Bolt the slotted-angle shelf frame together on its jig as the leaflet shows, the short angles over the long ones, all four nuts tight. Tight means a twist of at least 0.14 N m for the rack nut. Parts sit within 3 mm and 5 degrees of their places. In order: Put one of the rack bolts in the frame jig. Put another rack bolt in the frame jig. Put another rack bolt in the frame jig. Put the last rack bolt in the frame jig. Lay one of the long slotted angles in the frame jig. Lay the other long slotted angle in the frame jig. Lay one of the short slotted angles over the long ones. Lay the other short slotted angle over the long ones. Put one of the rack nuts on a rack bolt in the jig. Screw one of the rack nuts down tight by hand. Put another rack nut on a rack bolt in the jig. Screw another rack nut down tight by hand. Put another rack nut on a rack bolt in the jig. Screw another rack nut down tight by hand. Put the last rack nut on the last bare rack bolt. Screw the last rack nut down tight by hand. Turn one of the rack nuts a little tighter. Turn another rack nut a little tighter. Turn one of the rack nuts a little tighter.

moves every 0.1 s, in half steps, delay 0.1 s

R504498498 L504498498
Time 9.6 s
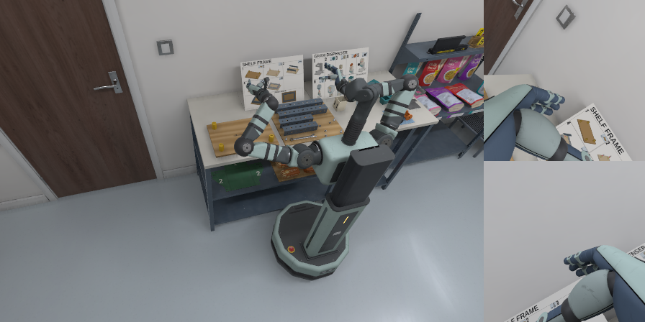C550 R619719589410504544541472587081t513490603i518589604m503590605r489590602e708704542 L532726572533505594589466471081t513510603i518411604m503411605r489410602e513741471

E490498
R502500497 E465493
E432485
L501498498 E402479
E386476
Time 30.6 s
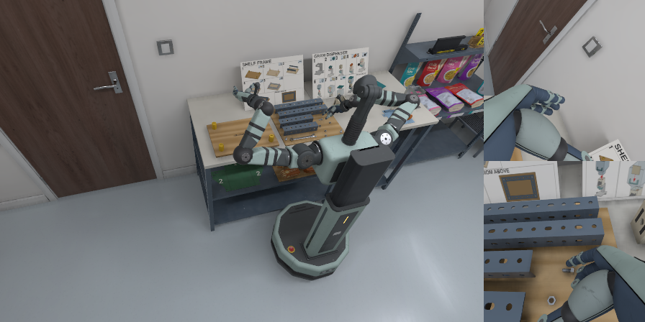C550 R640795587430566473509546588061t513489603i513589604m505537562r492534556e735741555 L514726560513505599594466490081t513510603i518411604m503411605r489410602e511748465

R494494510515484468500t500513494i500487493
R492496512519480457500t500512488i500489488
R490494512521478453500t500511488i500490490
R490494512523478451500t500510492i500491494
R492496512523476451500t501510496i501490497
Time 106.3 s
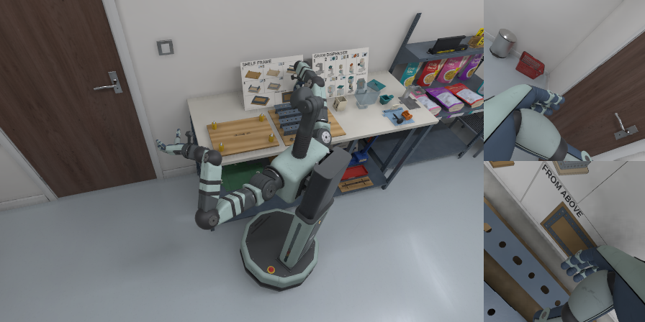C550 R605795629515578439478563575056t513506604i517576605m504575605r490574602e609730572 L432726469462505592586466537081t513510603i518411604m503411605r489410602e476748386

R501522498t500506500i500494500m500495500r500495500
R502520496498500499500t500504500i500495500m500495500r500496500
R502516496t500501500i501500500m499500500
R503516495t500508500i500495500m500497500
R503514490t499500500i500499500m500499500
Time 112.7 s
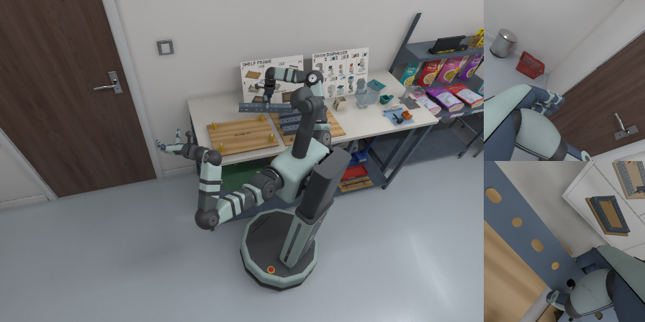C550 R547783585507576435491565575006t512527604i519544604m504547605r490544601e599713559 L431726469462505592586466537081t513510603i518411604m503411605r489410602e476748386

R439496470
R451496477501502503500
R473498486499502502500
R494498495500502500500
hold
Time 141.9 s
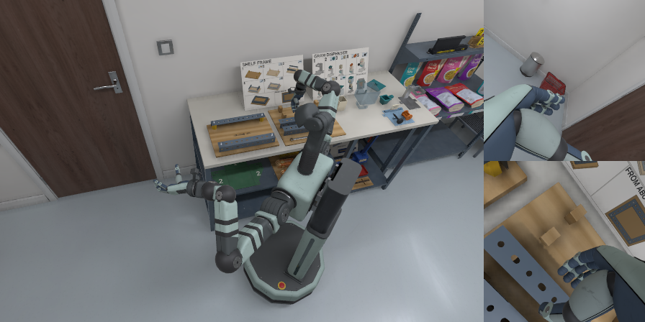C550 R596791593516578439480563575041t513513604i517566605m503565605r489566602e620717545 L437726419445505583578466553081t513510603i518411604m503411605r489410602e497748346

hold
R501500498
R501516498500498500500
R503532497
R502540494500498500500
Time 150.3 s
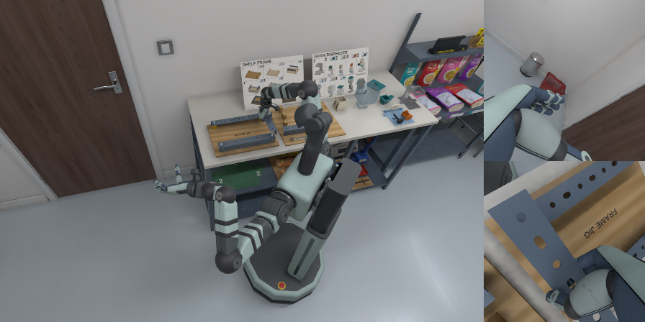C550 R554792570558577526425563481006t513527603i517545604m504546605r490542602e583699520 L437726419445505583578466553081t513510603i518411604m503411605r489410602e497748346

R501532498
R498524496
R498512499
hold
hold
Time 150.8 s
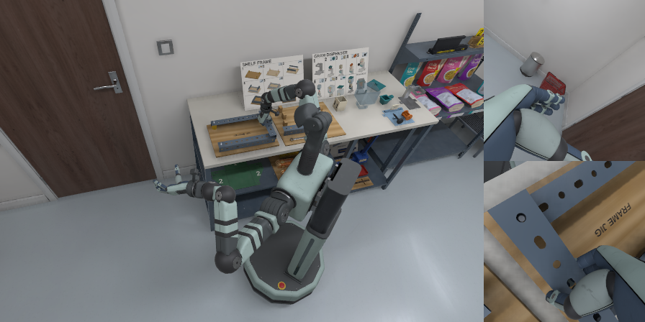C550 R554799570558577526425563481006t513527603i517545604m504546605r490542602e581701523 L437726419445505583578466553081t513510603i518411604m503411605r489410602e497748346

hold
R501502498499498502500
R501506498
R503510500499500502500t503528487i500494498r500496498
R503512500
R503514500
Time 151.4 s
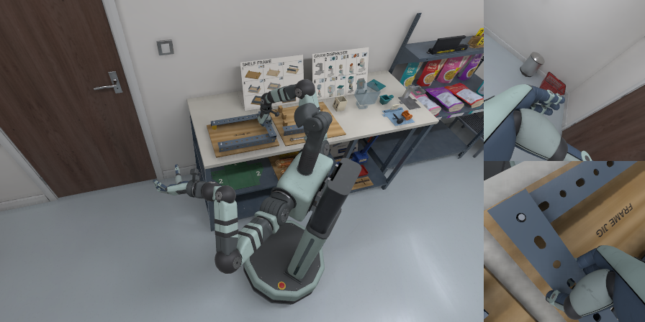C550 R554801570557578526424562480006t513527603i517545604m504546605r490541601e581702524 L437726419445505583578466553081t513510603i518411604m503411605r489410602e497748346

R501514498
R503508497
hold
R503498500
hold
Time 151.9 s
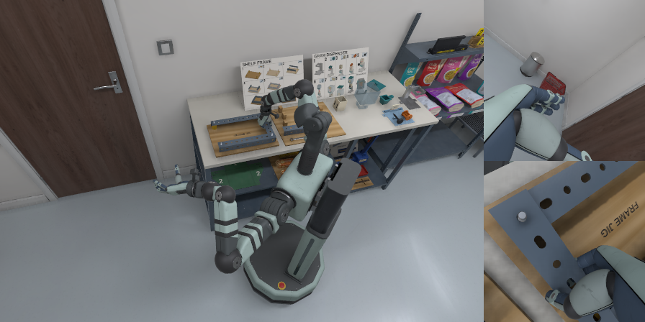C550 R554803570557578526424562480006t514527603i517545604m504546605r490541601e580703525 L437726419445505583578466553081t513510603i518411604m503411605r489410602e497748346

hold
Rt502527488r500497499
Rt500514495i500497499m500495497r500499499
R501498498497502500500t500499500i500501500m500501500r501500500
R498496499496504499500r500501500
R498494499494504498500i500501500m500501500r500501500
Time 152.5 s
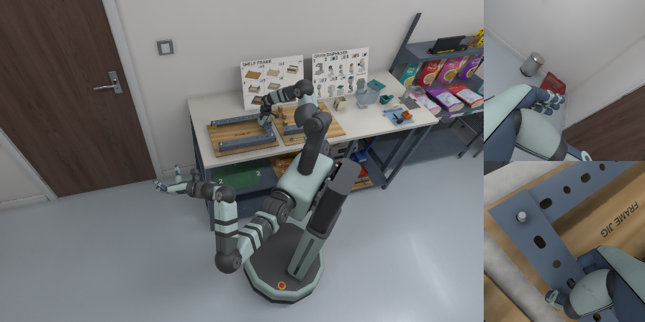C550 R554803570558578524424562480008t514525604i518546604m505547605r490542601e580703526 L437726419445505583578466553081t513510603i518411604m503411605r489410602e497748346

R497494497494504498500t500500499i500501500m500502500r500502500
R497494497494504498500i500501500m500502500r500502500
R497494497494502498500t500496500i500506500m500506500r500506500
R498494499494502498500t500492500i500512500m500512500r500511500
R498496499496504499500t499488500i500518500m499514500r500515501
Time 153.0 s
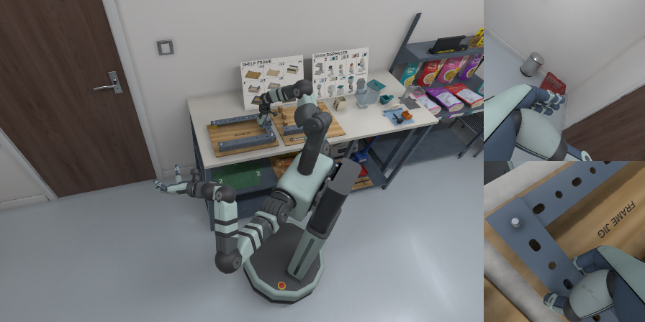C550 R553802570560578519425563479014t513523603i518549604m505549605r490545601e579704527 L437726419445505583578466553081t513510603i518411604m503411605r489410602e497748346

R498496499t499489501i500514501m499513501r500517501
R493494497498502499500t499495501i500507501m499508500
R484488495t500500501r500508500
R478484492
R475478493
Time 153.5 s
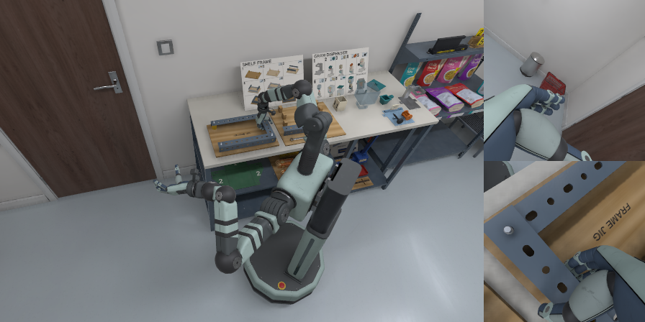C550 R550800569561578516425563479041t512512605i518566605m504565605r490564602e578704527 L437726419445505583578466553081t513510603i518411604m503411605r489410602e497748346

R481470495
R488460496
R497454497
R501456498
R502472501
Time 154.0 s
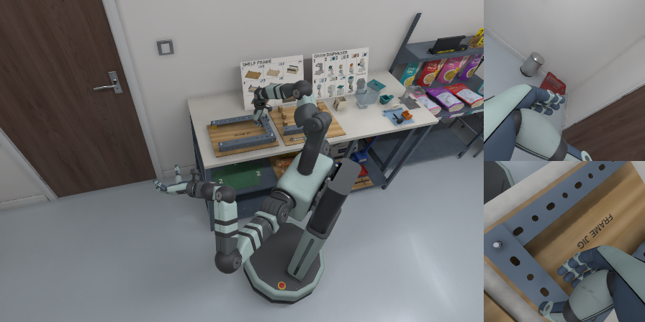C550 R545790567561578516425563479040t513513605i518565605m503566605r490566602e579701522 L437726419445505583578466553081t513510603i518411604m503411605r489410602e497748346

hold
hold
R503500500
R506498499
R512488502500506500500
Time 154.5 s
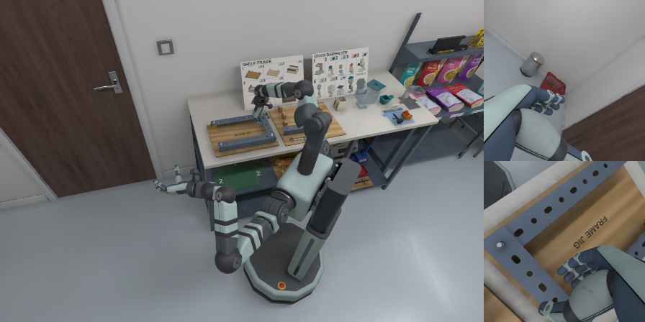C550 R545788567561577516425563479040t513513605i518565605m503566605r490566602e579701522 L437726419445505583578466553081t513510603i518411604m503411605r489410602e497748346

R520480504500514500500
R537484509499530502500
R554494513499544502500
R567500516500554500500
R574500516500558500500
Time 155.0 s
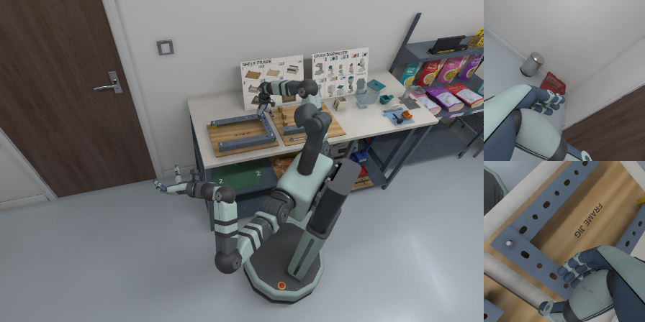C550 R553785568563578502422563495040t513513605i518565605m503566605r490566602e585700522 L437726419445505583578466553081t513510603i518411604m503411605r489410602e497748346

R577500516500562500500
R577500516500562500500
R576500517500560500500
R574498516501560498500
R576500515500560497500
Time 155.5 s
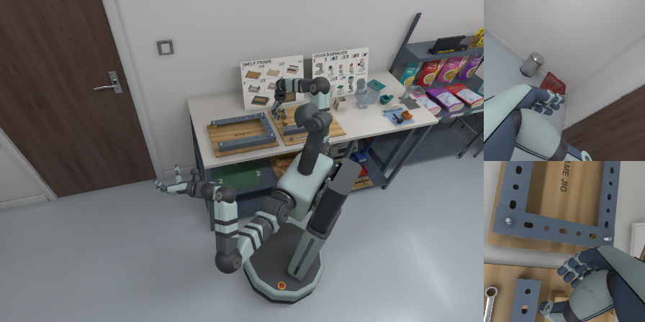C550 R572785572554578468431562537040t513513605i518565605m503566605r490566602e599699525 L437726419445505584578466553081t513510603i518411604m503411605r489410602e497748346

R578500514498560499500e532498498
R578500514500560500500e513494487
R577498513500558500500e500492484
R568500511500552500500e499496492
R558508508501544498500e502500501
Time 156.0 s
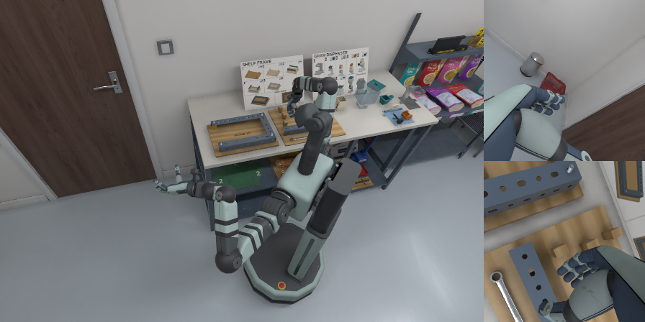C550 R592786575529578444462563568040t513513605i518565605m503566605r490566602e606698524 L437726419445505583578466553081t513510603i518411604m503411605r489410602e497748346

R539526506501530498500e497506510
R522538502500516500500e491510518
R510528500
hold
hold
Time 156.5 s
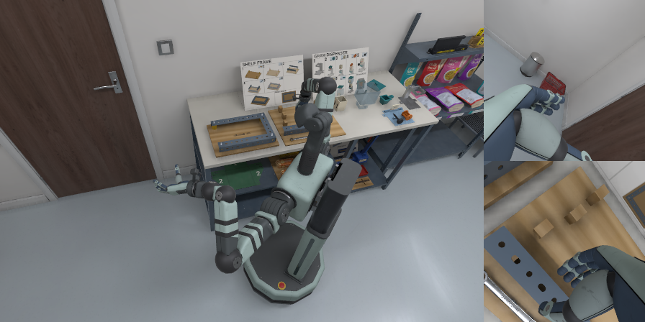C550 R600792576515577438480563575040t513513605i518565605m503566605r490566602e605699526 L437726419445505583578466553081t513510603i518411604m503411605r489410602e497748346

hold
R501500498
R500504500
R501516498e488504508
R503530497500502500500e479508514
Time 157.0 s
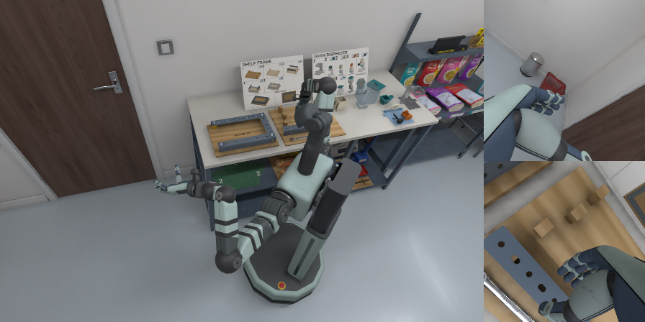C550 R600792576515578439480563575040t513513605i518565605m503566605r490566602e604699527 L437726419445505583578466553081t513510603i518411604m503411605r489410602e497748346

R502540494501502498500e475512518
R502542491e475512518
R505534484e474508510
R509526473e473504501
R508520471e471502497
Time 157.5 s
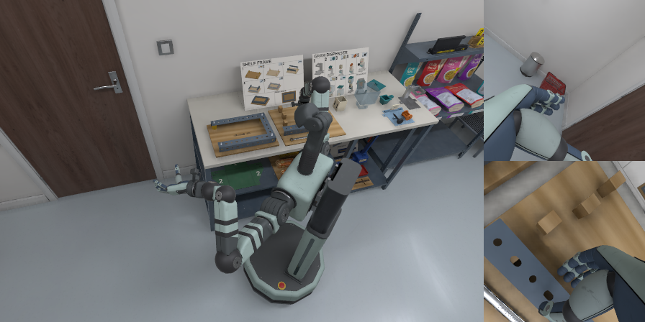C550 R600802574515578439481563575040t513513605i518565605m503566605r490566602e599702530 L437726419445505583578466553081t513510603i518411604m503411605r489410602e497748346

R507514475e474502497
R505508484e483502499
hold
hold
hold
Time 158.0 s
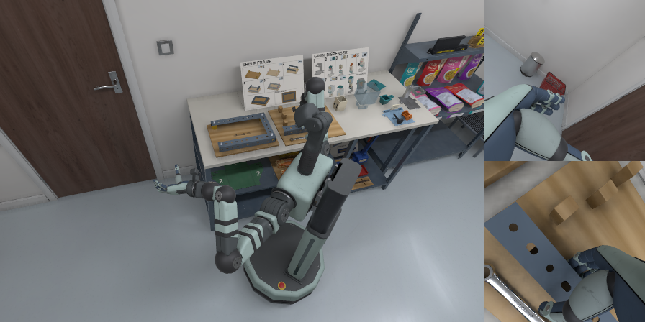C550 R602805569515578439481563575040t513513605i518565605m503566605r490566602e594702530 L437726419445505583578466553081t513510603i518411604m503411605r489410602e497748346

R503500500t500505500i500497500m500497500r500497500
R503500497t500507500i500495500m500495500r500495500
R504502495497500500500
R504502495t500506500i500495500m500495500r500495500
R503504497497500500500t500505500i500495500m500496500r500495500
R501504496t500505500i500495500m500496500r500495500
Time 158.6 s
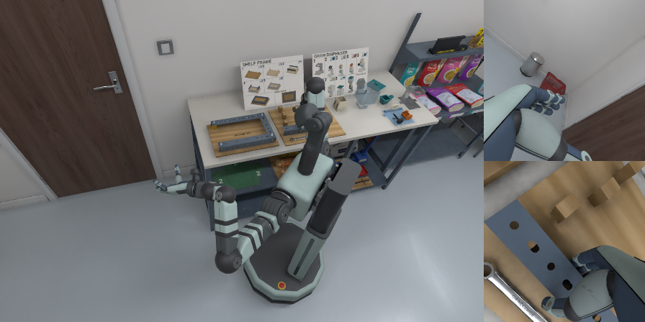C550 R602806568515577438481564574027t513521605i518560605m503560605r490560602e594702530 L437726419445505583578466553081t513510603i518411604m503411605r489410602e497748346

R502502494498500499500t500505500i500495500m500496500r500495500
R504502495498500499500t500505499i500495500m500496500r500495500
R503502497497500500500t500505499i500495500m500496500r500495500
R503502497t500501500i500495500m500496500r500495500
Rt500499500i500495500m500496500r500495500
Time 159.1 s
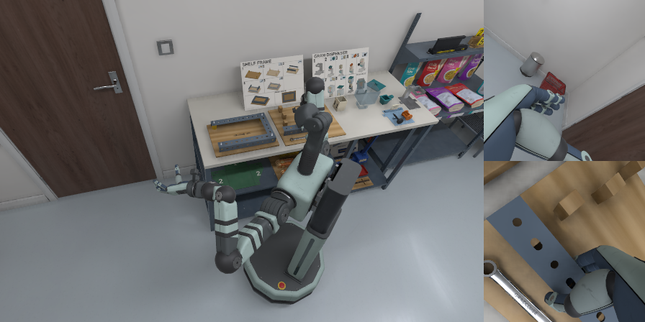C550 R602806567515576436481566573014t513527604i518552605m504554605r490553602e594703531 L437726419445505583578466553081t513510603i518411604m503411605r489410602e497748346

Ri501500500m500495500r500495500
Ri500501500m500495500r500495500
Rm500495500r500495500
Rm500495500r500495500
Rt500506499i500496499m500499499r500498500
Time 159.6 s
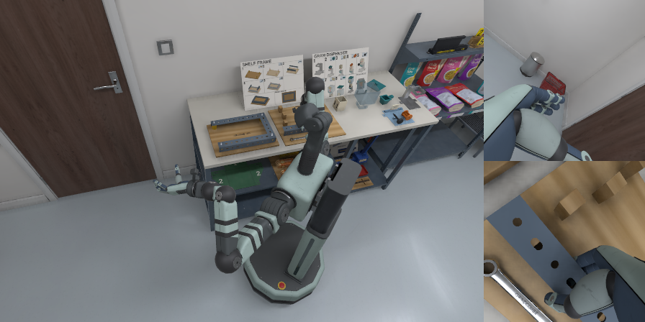C550 R602807567515575436481566573012t513525605i518551605m504548605r490546602e594703531 L437726419445505583578466553081t513510603i518411604m503411605r489410602e497748346

Rt501518494i499490496m500496497
Rt503528488i499485494m500494496r500499499
Rt503529486i499486494m500493496r500496498
Ri500490496m501492496r501494497
Ri500491497
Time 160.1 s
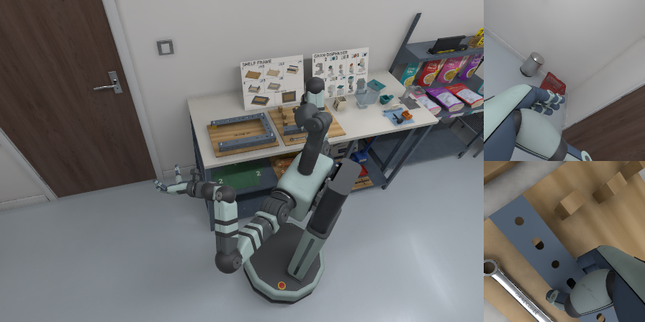C550 R602807567515576436481565573005t513529604i517545603m503547604r489544602e594703531 L437726419445505583578466553081t513510603i518411604m503411605r489410602e497748346

Rt503527487
Rm500493497
hold
hold
hold
R501488498
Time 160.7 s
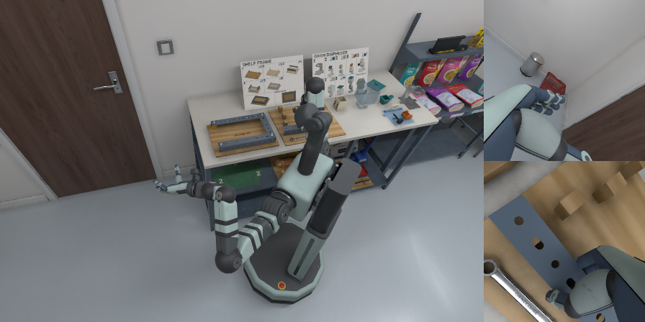C550 R602807567515576436481565573005t513528604i517545603m504547604r490544602e594703531 L437726419445505583578466553081t513510603i518411604m503411605r489410602e497748346

R501474498
R503454500
R502436501e482484468
R499420502e470482461
R491412498500504500500e477482456
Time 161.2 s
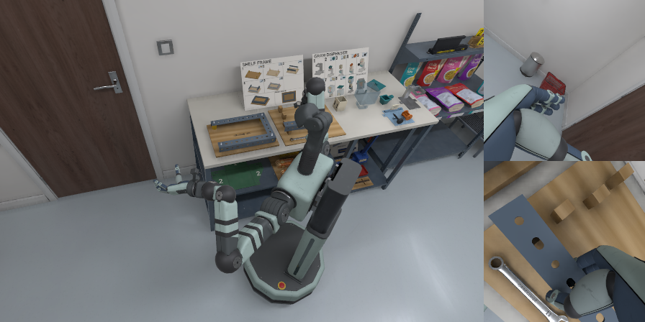C550 R602796567515576436481565573005t513528604i517545603m504547604r490543602e593700525 L437726419445505583578466553081t513510603i518411604m503411605r489410602e497748346

R467430496500514500500e486484460
R444454493498522499500e481492469
R427478492498528499500e481496479
R419492492500532500500e487496484
R419498492502534501500
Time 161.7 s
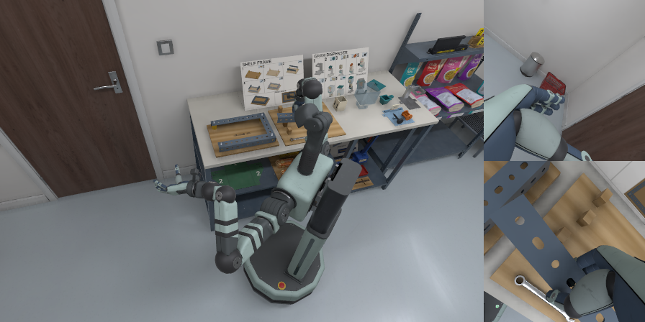C550 R588783566504575434495566575005t513528604i517545603m504547604r490543602e587696516 L437726419445505583578466553081t513510603i518411604m503411605r489410602e497748346

R419498492502534501500
R418498490500532500500
R418498490500532500500
R418498490500534500500
R418498490500534500500t502528487i500492497
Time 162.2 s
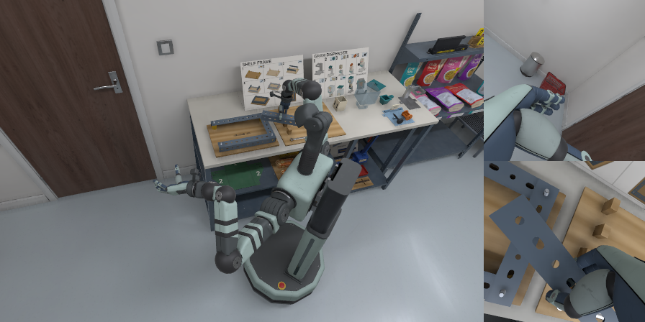C550 R565783564484575436517566573005t513528604i517545603m504547604r490543602e585696513 L437726419445505583578466553081t513510603i518411604m503411605r489410602e497748346

R419498492502534501500
R418498490502534501500
R418498490500534500500
R419498489500532500500
R421498490500532500500
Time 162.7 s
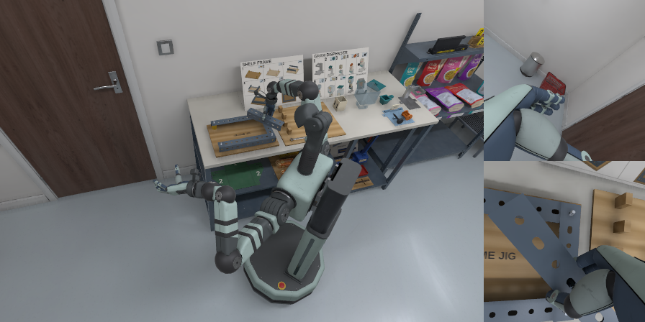C550 R539783561463575445541566563005t513528604i518545603m504546604r490543602e581697514 L437726419445505583578466553081t513510603i518411604m503411605r489410602e497748346

R421498490500534500500
R418498490502534501500
R418498490502534501500
R419498489500532500500
R418498488500532500500
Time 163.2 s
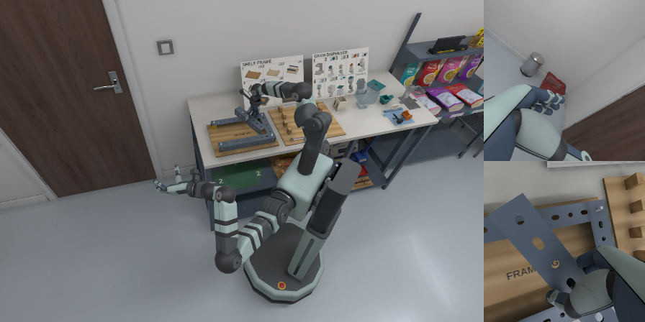C550 R516783559449576459558566548005t513528604i518545603m504546604r490543602e574701517 L437726419445505583578466553081t513510603i518411604m503411605r489410602e497748346

R418496488500534500500
R419496489502534501500
R419498489502532501500i499493498m500494498
R419498489499532502500
R431498490499528502500
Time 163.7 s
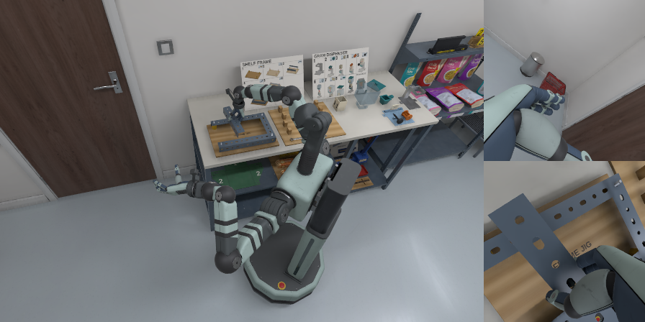C550 R495783556439576475569565530006t513528604i518545603m504547604r490543602e565707519 L437726419445505583578466553081t513510603i518411604m503411605r489410602e497748346

R447496493500522500500
R473496496502512501500
hold
hold
R504496501
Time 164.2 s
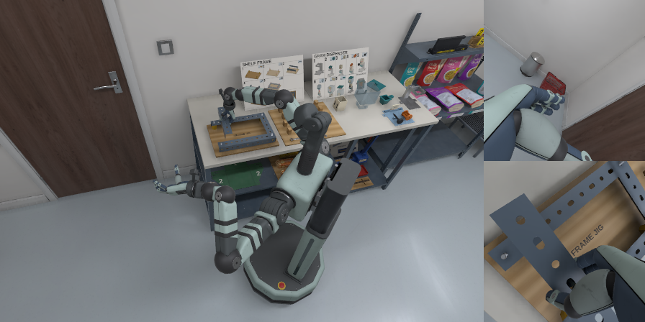C550 R485783555436575484572566520006t513528604i517545604m503547604r490543601e558713519 L437726419445505583578466553081t513510603i518411604m503411605r489410602e497748346

hold
R498500499
R488504490498498499500
R474508479497496500500
R463514476499494502500
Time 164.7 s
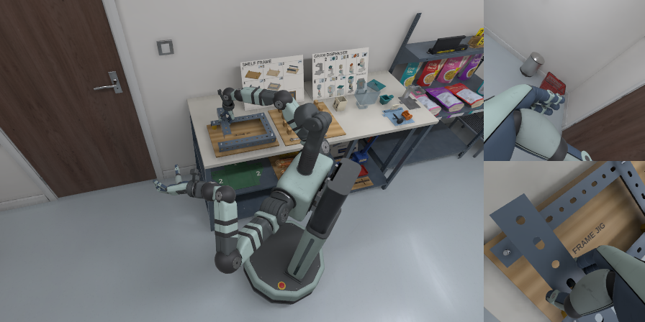C550 R482783554437575482572566521006t513528604i517545604m503547604r490543601e557714519 L437726419445505583578466553081t513510603i518411604m503411605r489410602e497748346

R463520476499494502500
R469528481
R480534487
R491536492
R498536496500500500500
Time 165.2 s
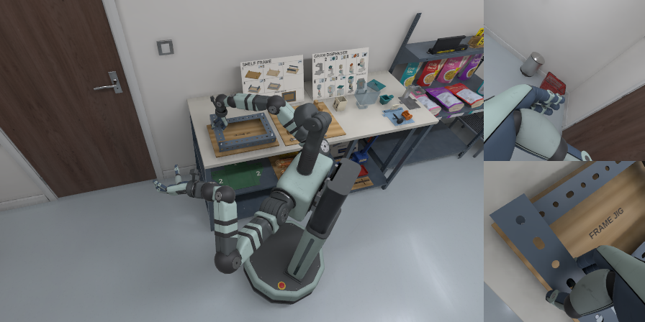C550 R473792549437575480571566522006t513528604i517545604m503547604r490543601e550722519 L436726419445505583578466553081t513510603i518411604m503411605r489410602e497748346

R506530499
R509522502
R509512502
hold
hold
